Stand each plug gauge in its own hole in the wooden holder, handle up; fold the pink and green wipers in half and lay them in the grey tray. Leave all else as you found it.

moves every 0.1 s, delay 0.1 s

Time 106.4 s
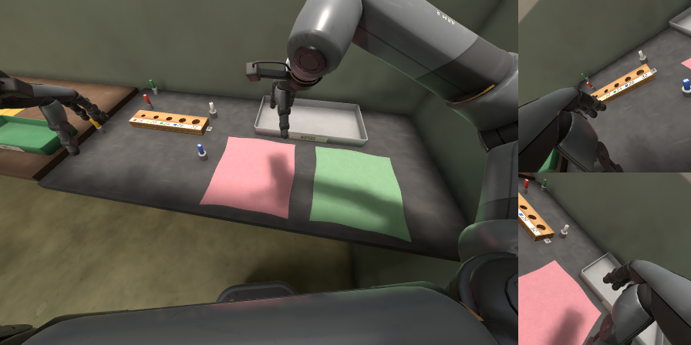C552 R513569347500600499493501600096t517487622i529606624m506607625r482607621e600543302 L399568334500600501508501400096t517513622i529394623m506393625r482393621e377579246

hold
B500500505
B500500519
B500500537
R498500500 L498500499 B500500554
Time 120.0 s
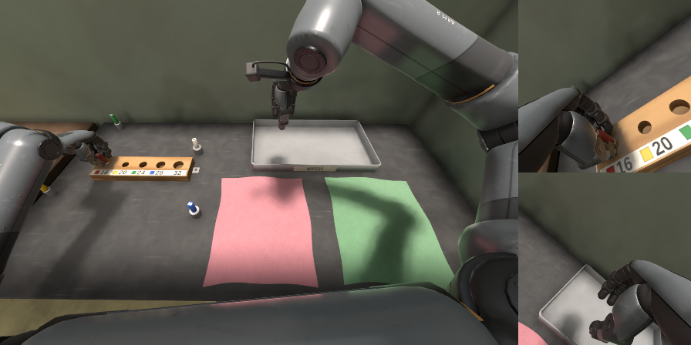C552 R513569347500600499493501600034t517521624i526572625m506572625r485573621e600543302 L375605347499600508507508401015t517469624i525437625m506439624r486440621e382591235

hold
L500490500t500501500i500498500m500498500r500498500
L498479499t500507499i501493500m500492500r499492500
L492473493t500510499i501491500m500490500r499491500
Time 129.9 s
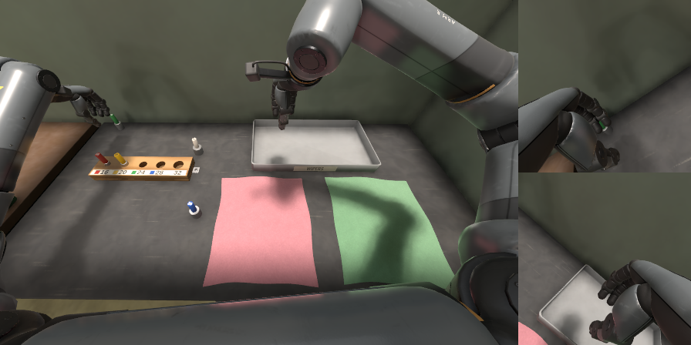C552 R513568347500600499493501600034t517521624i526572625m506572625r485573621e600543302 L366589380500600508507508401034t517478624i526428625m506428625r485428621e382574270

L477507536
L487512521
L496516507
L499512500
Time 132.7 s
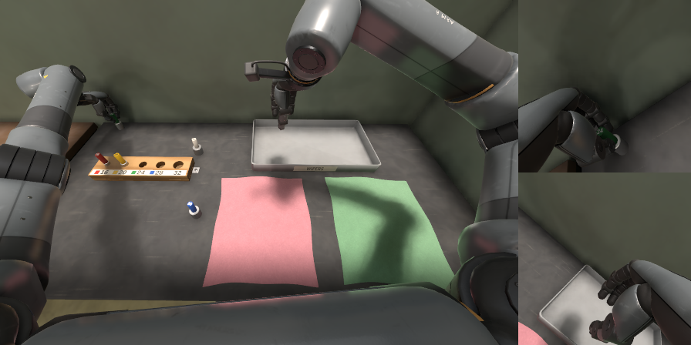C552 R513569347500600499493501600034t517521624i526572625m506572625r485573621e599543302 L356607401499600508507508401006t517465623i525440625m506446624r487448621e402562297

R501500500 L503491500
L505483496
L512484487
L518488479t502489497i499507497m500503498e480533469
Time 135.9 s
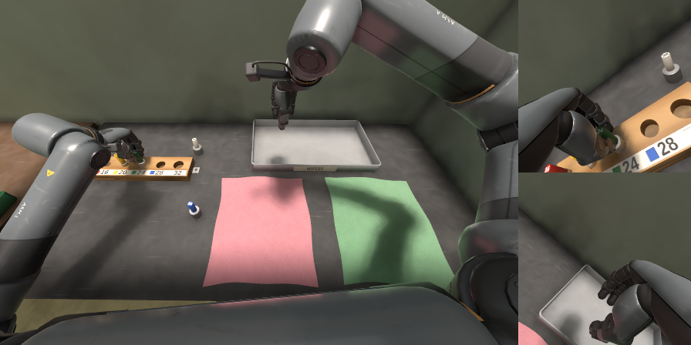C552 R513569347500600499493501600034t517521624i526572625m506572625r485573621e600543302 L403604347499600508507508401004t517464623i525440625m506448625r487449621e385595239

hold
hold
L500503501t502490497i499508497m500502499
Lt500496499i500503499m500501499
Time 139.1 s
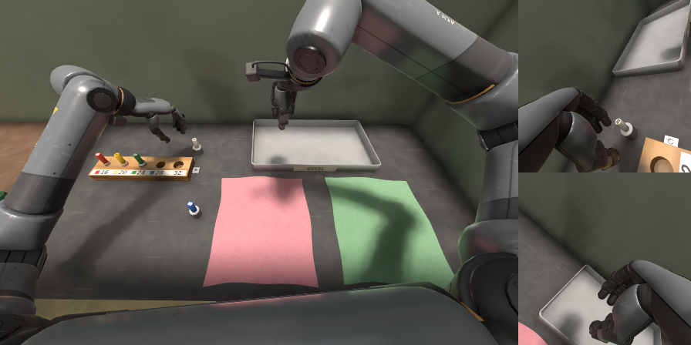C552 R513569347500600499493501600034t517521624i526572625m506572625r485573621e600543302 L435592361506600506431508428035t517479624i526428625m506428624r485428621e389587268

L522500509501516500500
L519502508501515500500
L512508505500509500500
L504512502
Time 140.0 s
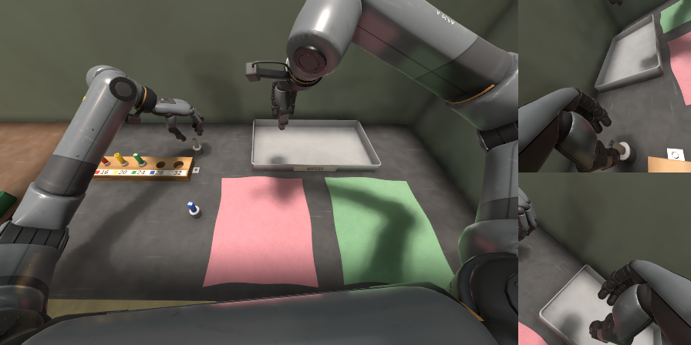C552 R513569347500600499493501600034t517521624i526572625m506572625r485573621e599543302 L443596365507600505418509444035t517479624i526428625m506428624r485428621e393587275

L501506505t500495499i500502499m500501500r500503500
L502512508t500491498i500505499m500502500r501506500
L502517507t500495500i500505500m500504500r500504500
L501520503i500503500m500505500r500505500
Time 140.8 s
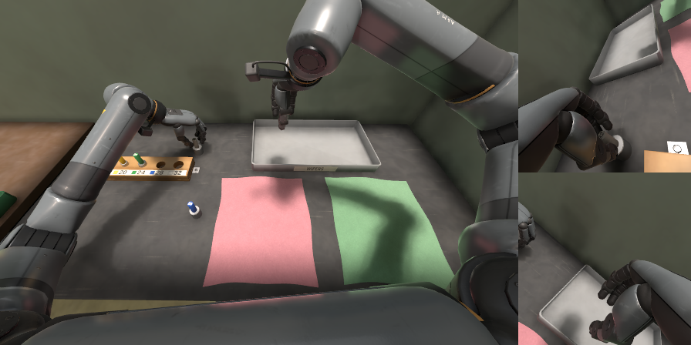C552 R513569347500600499493501600034t517521624i526572625m506572625r485573621e600543302 L444607367507600505418508444020t517472624i525436625m506436624r486437621e395590274

Lm500505500r500505500
Lt500501500i500505500m500505500r500505500
Li499506500m500505500r500505500
Li499506500m500505500r500505500
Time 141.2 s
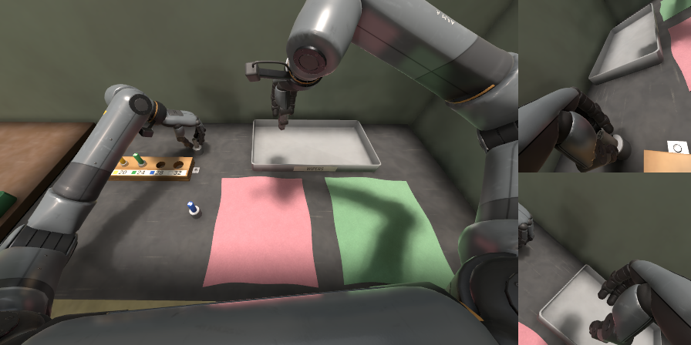C552 R513569347500600499493501600034t517521624i526572625m506572625r485573621e600543302 L444607367507600505418508444015t517474624i524442625m506443625r487444621e395591274

Li499506500m500505500r500505500
Lt500497500i500502499m500500499r500505500
Lt500493499i500503498m500500499
Lt501488497i500505497m500500499
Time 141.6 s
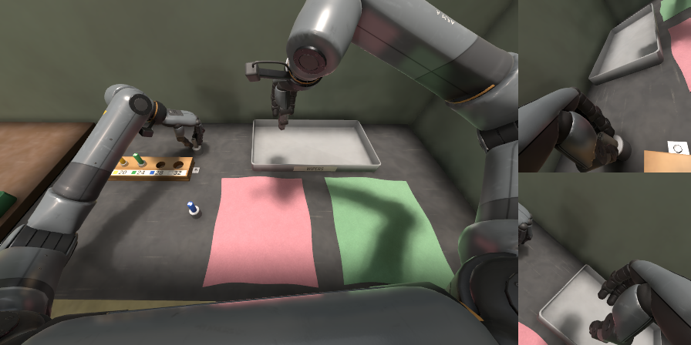C552 R513569347500600499493501600034t517521624i526572625m506572625r485573621e599543302 L444607367507600505418508444011t517473624i524446625m506446624r487449621e395590274

Lt501492498
Lt501494499m500502500r500501500
L500495499t501493499i499507498
L500488499t501491498i499508498m500503499
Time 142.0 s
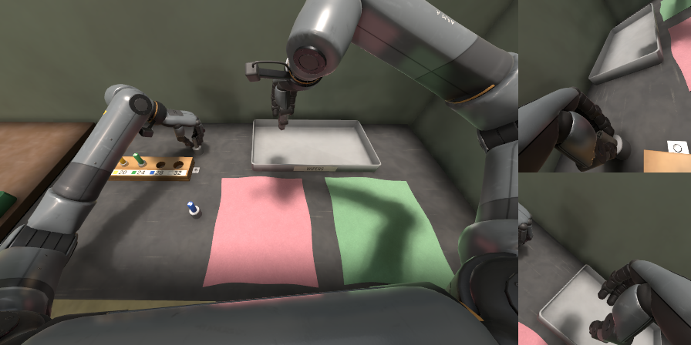C552 R513569347500600499493501600034t517521624i526572625m506572625r485573621e599543302 L444607367507600505418508444008t517470623i524446624m506446624r487451621e395591274

L498480495
L494474488t502488497i499509497m500504498r500501500
L488476479t502487496i499510496
L483483470t502485496m500505498
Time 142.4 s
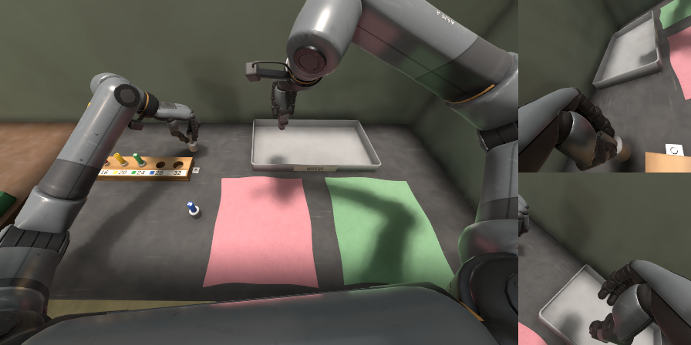C552 R513569347499600499493501600034t517521624i526572625m506572625r485573621e599543302 L442598364507600505418509444007t516470623i524447625m506447624r487451621e393588273

L481489465t503484496i499510496r500501500
L481492466
L486497474
L492503484
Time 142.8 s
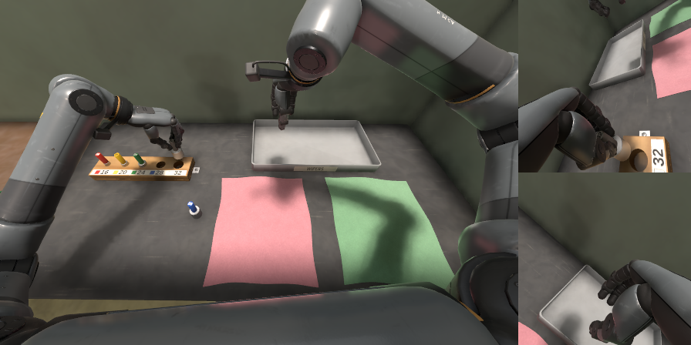C552 R513569347500600499493501600034t517521624i526572625m506572625r485573621e600543302 L434594350507600506418509444006t516470624i524447625m506447624r487452621e386588262

L496504492
hold
L500500500
hold
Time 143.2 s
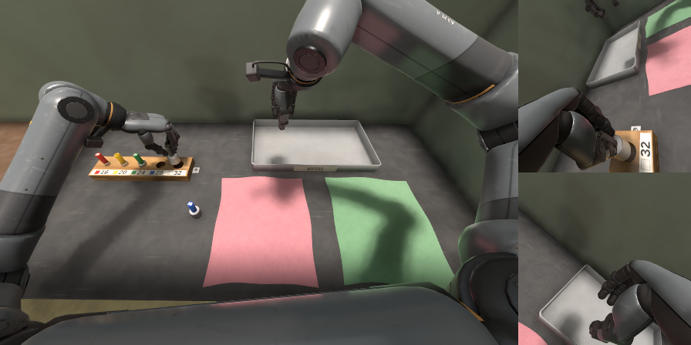C552 R513569347500600499493501600034t517521624i526572625m506572625r485573621e600543302 L433595346507600505418509444006t517469624i524447625m506447624r487453621e385589257

hold
L501503499
L501507499
L501508499
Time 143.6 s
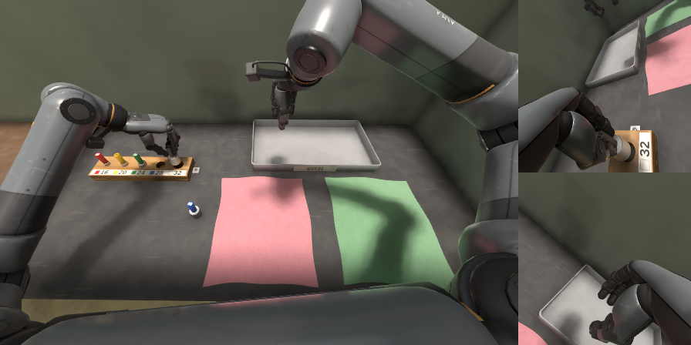C552 R513569347500600499493501600034t517521624i526572625m506572625r485573621e600543302 L433597346507600505418508444006t517469624i524447625m506447624r487453621e385590256

L502507500
L502506501
L501506502
L501507501
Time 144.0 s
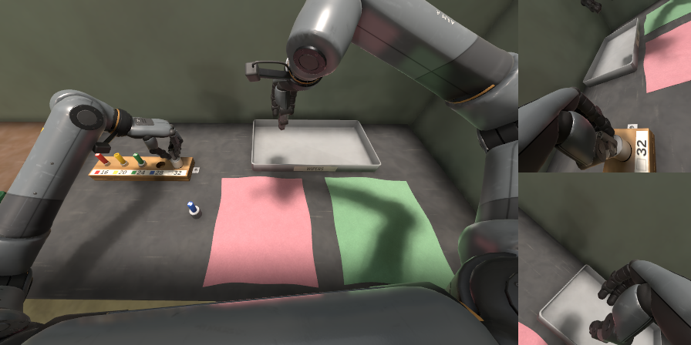C552 R513569347500600499493501600034t517521624i526572625m506572625r485573621e600543302 L433600347507600505418508444006t517469624i524447625m506447624r487453621e385590256

L500509500
L500511500
L500511500
L500506500
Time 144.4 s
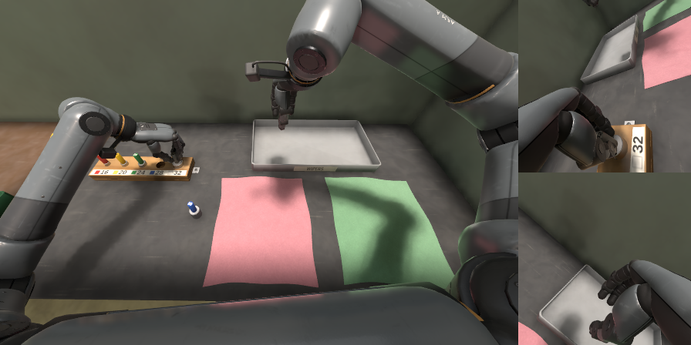C552 R513569347500600499493501600034t517521624i526572625m506572625r485573621e600543302 L434605347507600505418508444006t517470624i524447625m506447624r487453621e386592255

hold
hold
L500503501t502489497i499508497m500504498
Lt501496499i500503499m500501499
Lt500501500i500499500m500499500r500499500
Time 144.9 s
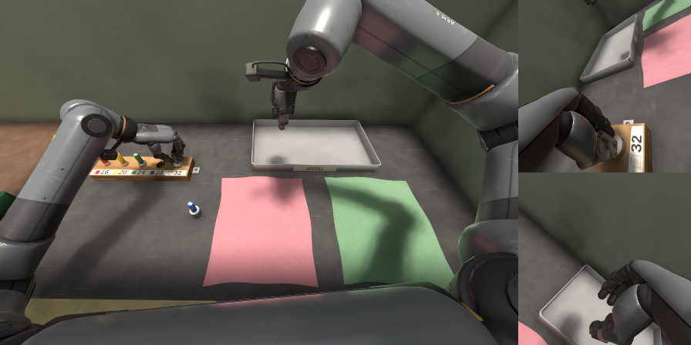C552 R513569347500600499493501600034t517521624i526572625m506572625r485573621e599543302 L433605347507600505418508444006t517470624i524447625m506447624r487453621e386592255

Lt500501500i500498500m500498500r500498500
Lt500501500i500498500m500498500r500497500
L500501500500500499500t500502500i500498500m500497500r500497500
Lt500503500i500497500m500497501r500497500
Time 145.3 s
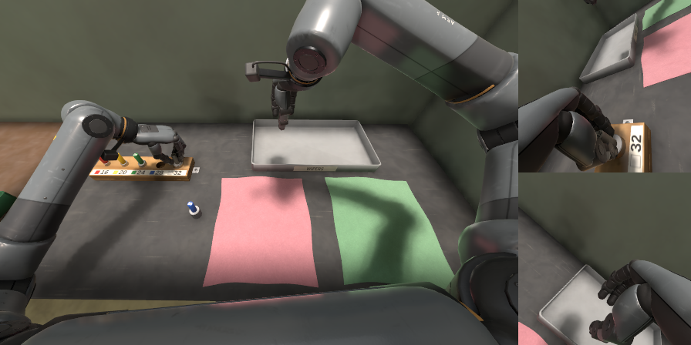C552 R513569347500600499493501600034t517521624i526572625m506572625r485573621e600543302 L434605347507600505418508444011t517472624i524444625m506445624r487450621e386592254

hold
Lt500501500i500497500m500497500r500497500
Lt500497500i500495500m500495500r499492500
Lt500495500
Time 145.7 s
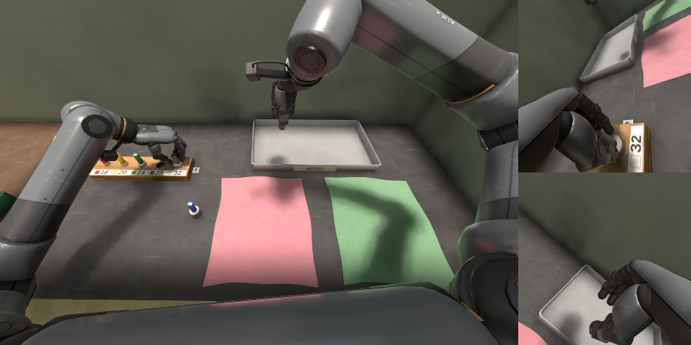C552 R513569347500600499493501600034t517521624i526572625m506572625r485573621e599543302 L434605347507600505418509444016t517475624i524442625m506443625r487448621e386592254

Lt500494500i500497500r499492500
hold
hold
Lt500496499
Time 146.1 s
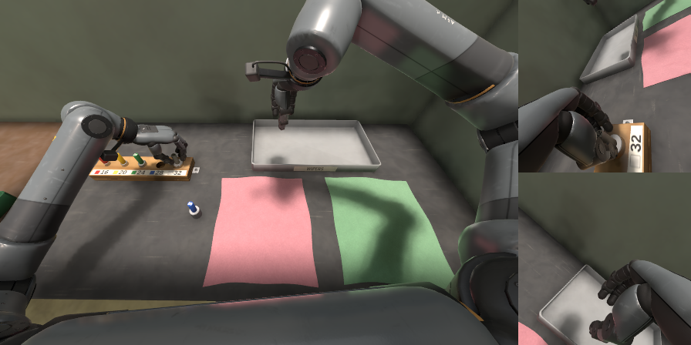C552 R513569347500600499493501600034t517521624i526572625m506572625r485573621e600543302 L434605347507600505418509444017t516471624i525438625m506438625r486439621e386592254

R499501499 L501499500t501498499i500498500m500498500r500497500
R493503494500498500500 L500493500t501504499i501493500m500492500r499492500
R485507488501496500500 L499486500t501511499i501487500m500487500r499491500
R475511482501493500500 L495479497t500516499i501486500m500487500r499490500
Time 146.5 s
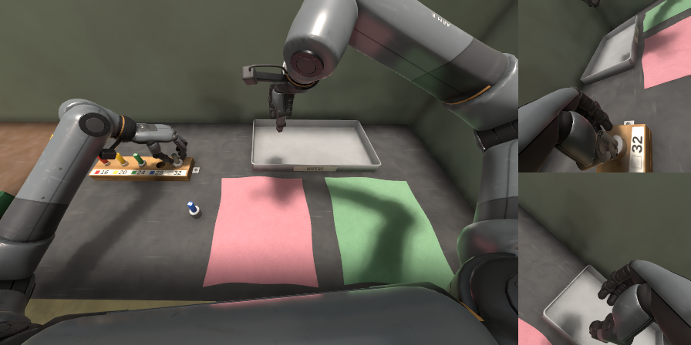C552 R510570344500600500490500600034t517521624i526572625m506572625r485573621e598544303 L433602347507600505418509444027t517474623i525432625m506431625r486432621e386591255

R466515476502491501500 L489474494m500490500r499490500
R462517472502490501500 L480477489t499506500m500495500
R460518471502490501500 L472483484t500501501
R459518471502490501500 L467489481t500499501
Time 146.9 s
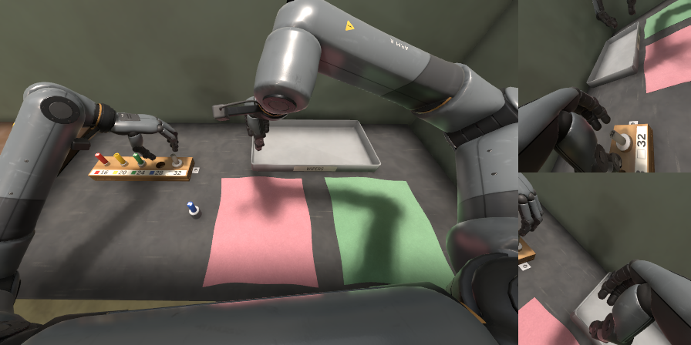C552 R493578333499600502476497597034t517521624i526572625m506572625r485573621e588547310 L425593342507600505418509444048t517486623i526422625m506422625r485422621e382588252

R459518471501489501500 L464492479
R461518471501489500500 L464493479e497500481
R461517471502490500500e463511513 L465492480
R461517471502490501500 L464493480
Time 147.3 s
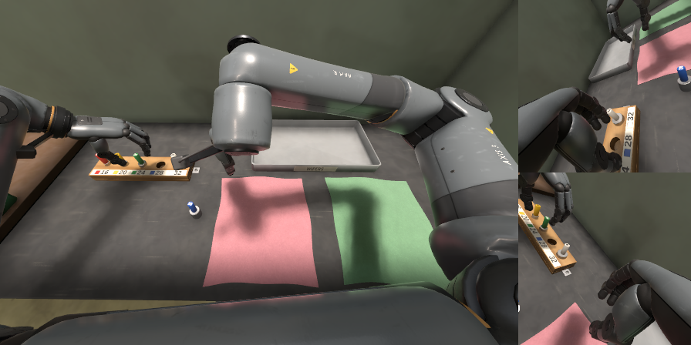C552 R478585321498600504462495592034t517521624i526572625m506572625r485573621e577549315 L412589334508600506418510444047t517485624i526422625m506422625r485422621e381588245

R461518471502490501500 L464493480
R463517472501490501500 L468493482
R466515475501491501500 L474495484
R475511482501493501500 L481496489
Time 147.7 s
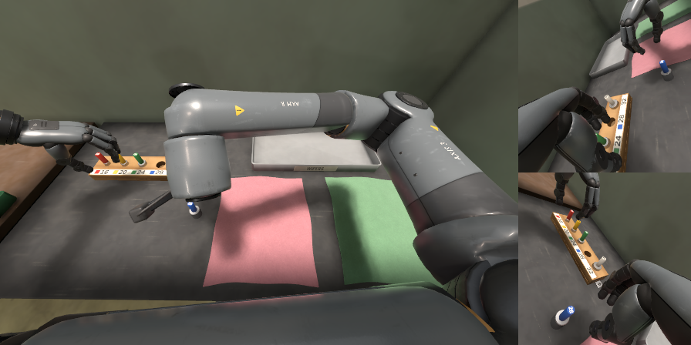C552 R459593308496600507448492585034t517521624i526572625m506572625r485573621e556553319 L396586325508600506418509444047t517485624i526422625m506422625r485422621e380587237

R484508488501495501500 L487497493
R492504494
L499499499
hold
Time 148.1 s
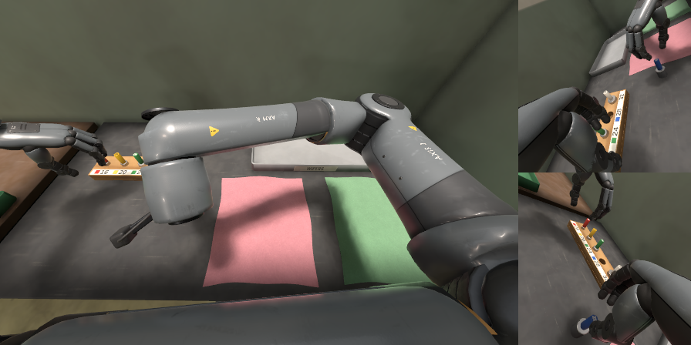C552 R454595305495600507444491582034t517521624i526572625m506572625r485573621e551553319 L392585323507600505418509444047t517485624i526422625m506422625r485422621e379587236

hold
R502507501t500503500i500498500m500497500r500497500e503508499
R502514501i500499500m500499500r501494500
R502519501t500508498i500496499m500498499
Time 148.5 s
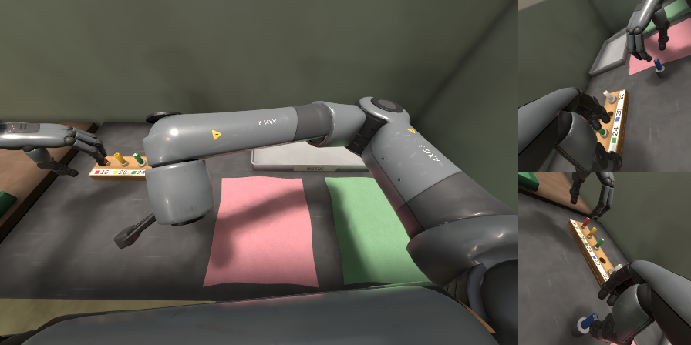C552 R454598305495600507444491582032t517523624i526571625m506571625r485571621e552555319 L392585323507600505418509444047t517485624i526422625m506422625r485422621e379587236

R502520501t500504500i500496500m500496500
R502518501t500504500m500495500r501494500
R501514500i500497501
R500507500t500503500i500496500m500495500r501494500 L501500500
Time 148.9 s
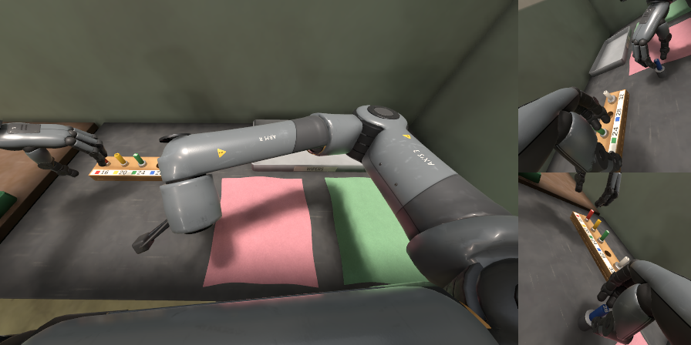C552 R455606305495600507444491582022t517528623i525567625m506566624r486563621e554559319 L392585323507600505418509444047t517485624i526422625m506422625r485422621e379587236

Rt500503500i500495500m500495500r501494500
Rt500504500i499494500m500495500r501494500
Rm500495500r501494500
Rt500504500i500495500m500495500r501494500
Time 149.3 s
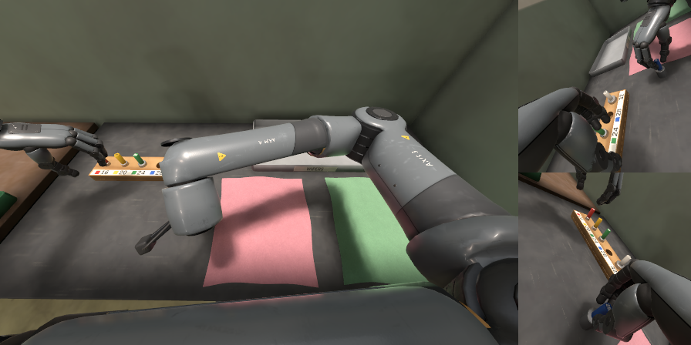C552 R455607305495600507444491582014t517531623i525561625m506561625r487557621e553559319 L392585323507600505418509444047t517485624i526422625m506422625r485422621e380587236

Rt500504500i499494500m500495500r500495500
Rt500504500i499494500m500499500
Rt500501499i500498499m500499499
Rt501507498i500496498m500497499
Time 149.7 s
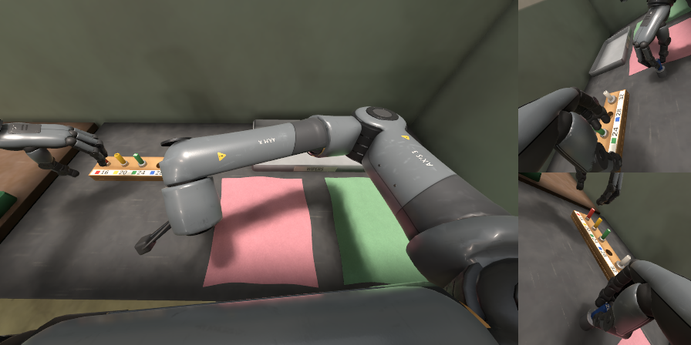C552 R455607305495600507444491582008t517533624i524557626m506559625r487552621e553559319 L392585323507600505418509444047t517485624i526422625m506422625r485422621e380587236

Rt501513496i500494497m500495498
R500499500t501511497i500495498m500496499
R499492501t501511497i500494498m500496498
R496484504m500495498
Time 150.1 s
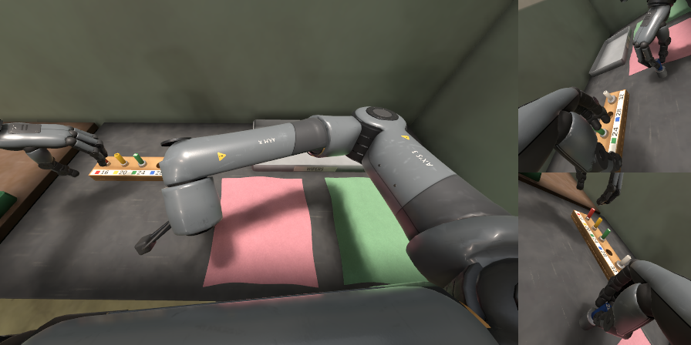C552 R455606305495600507444491582006t517535623i524557625m506558625r487552621e553559319 L392585323507600505418509444047t517485624i526422625m506422625r485422621e380587236

R487481514
R477483524e486496500
R470488531t501512497i499493498
R467491534t501513495i499492497
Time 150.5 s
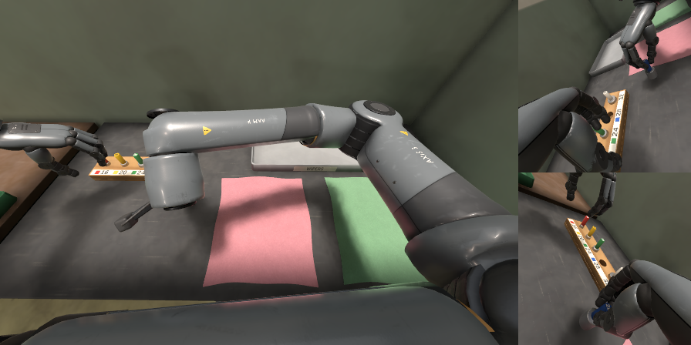C552 R447599313495600507444492582006t517535623i524557625m506558625r487552621e550556319 L392585323507600505418509444047t517485624i526422625m506422625r485422621e379587236

R466492535t502515495i499491497m500494497
R466492535
R466492535t502514495
R467492535e471499493
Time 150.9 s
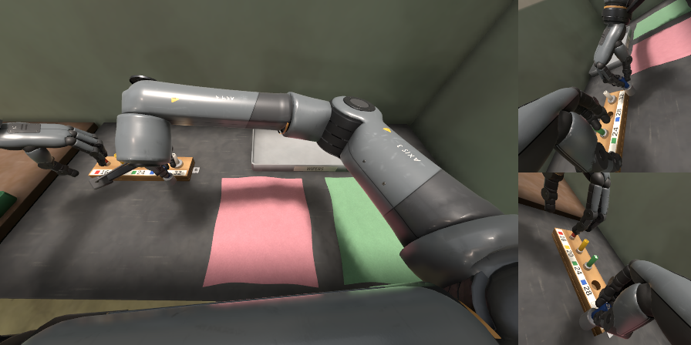C552 R433596329496600507444492582006t517535623i524557625m506558625r487552621e539554318 L392585323507600505418509444047t517485624i526422625m506422625r485422621e379587236

R469493533
R472495529
R480499521
R489504511
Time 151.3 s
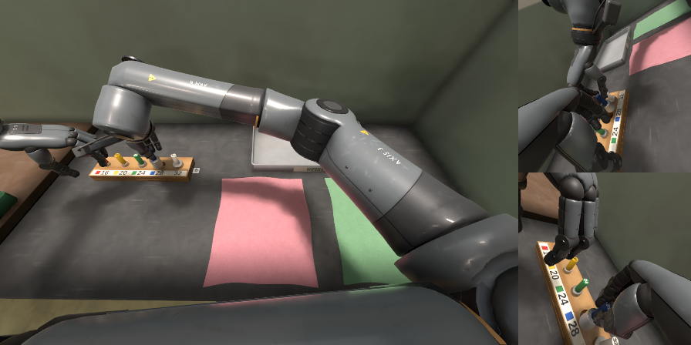C552 R419595343496600507444492582006t517535623i524557625m506558625r487552621e525552314 L392586323507600505418509444047t517485624i526422625m506422625r485422621e380587236

R496503505
hold
hold
hold
